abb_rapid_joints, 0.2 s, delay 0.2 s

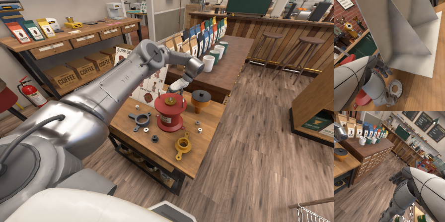R joints 16 106 31 109 -75 94 -150, 407 -389 444, 0 0 -100, 100 0 0, 104, tips 9 -10 133, 25 112 135, 7 113 135, -11 113 131. L joints 93 28 -123 37 -61 102 -27, 694 242 45, -1 0 -100, 72 -69 -1, 58, tips 12 -14 134, 26 -88 135, 7 -88 135, -11 -44 71. Torso joints 646. Base. Head 25 45. Camera 130 32 546, 64 30 -71, 42 -91 0
T_ROB_R: MoveAbsJ [15.9,106.3,31.1,108.6,-75.0,93.9,-149.7], vmax, fine, tool0;
T_ROB_R: g_MoveTo 103.7;
T_ROB_R: Set_thumb [8.8,-10.0,133.1];
T_ROB_R: Set_index [24.9,112.2,134.9];
T_ROB_R: Set_middle [6.5,112.7,135.3];
T_ROB_R: Set_ring [-11.4,113.1,131.3];
T_ROB_L: MoveAbsJ [92.9,28.0,-123.3,36.9,-60.9,101.6,-27.0], vmax, fine, tool0;
T_ROB_L: g_MoveTo 58.1;
T_ROB_L: Set_thumb [12.5,-13.6,134.1];
T_ROB_L: Set_index [26.1,-87.8,135.5];
T_ROB_L: Set_middle [7.0,-88.0,135.2];
T_ROB_L: Set_ring [-10.7,-43.6,71.1];
Set_torso [645.6];
Set_base [0.0,0.0,0.0];
Set_head [24.8,45.3];

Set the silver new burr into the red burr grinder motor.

T_ROB_R: MoveAbsJ [15.9,106.4,31.1,108.6,-74.9,93.8,-149.7], vmax, fine, tool0;
T_ROB_L: MoveAbsJ [92.2,27.8,-123.2,36.6,-61.1,100.9,-26.8], vmax, fine, tool0;
T_ROB_L: Set_thumb [12.2,-13.0,134.1];
T_ROB_L: Set_index [26.1,-87.6,135.4];
T_ROB_L: Set_middle [7.0,-87.9,135.2];
T_ROB_L: Set_ring [-10.8,-43.5,70.4];
Set_base [0.0,0.2,0.0];
